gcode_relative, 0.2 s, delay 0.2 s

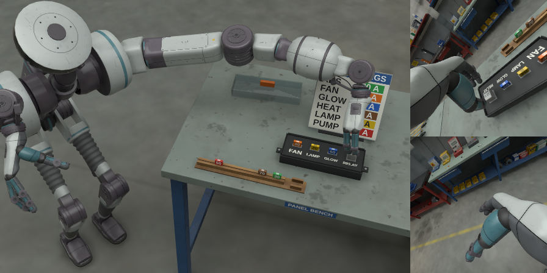R 570 -280 332, 70 41 -59, 22 -90 -37, 119, tips 21 -14 152, 30 130 154, 6 130 155. L 898 679 115, 21 11 -97, -53 85 -2, 47, tips 21 -24 153, 34 -91 154, 9 -91 154. Base. Camera 1579 -543 1494, -54 44 -72, 64 77 -1

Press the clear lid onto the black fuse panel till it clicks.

T2 G91 G1 X-38.9 Y-19.6 Z6.1 A-0.7 B0.2 C-1.2 S46.3
